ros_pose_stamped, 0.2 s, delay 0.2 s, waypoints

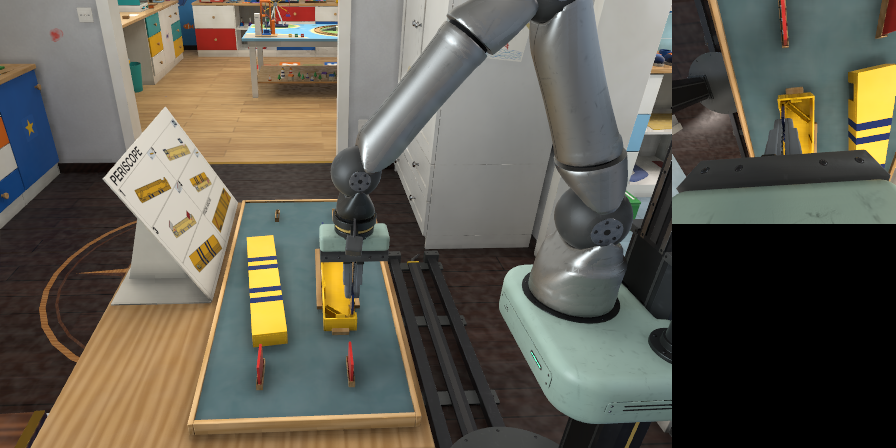R 439 5 83, 0 -1 -100, 100 -1 0, 3. Camera 515 708 609, -6 -87 -49, -100 6 1
pose: {position: {x: 0.4386, y: 0.0048, z: 0.0833}, orientation: {x: 0.711, y: 0.703, z: -0.003, w: 0.002}}
gripper: {position: 0.0027}

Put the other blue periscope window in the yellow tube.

pose: {position: {x: 0.4381, y: 0.0044, z: 0.0771}, orientation: {x: 0.710, y: 0.704, z: 0.002, w: 0.001}}
gripper: {position: 0.0000}
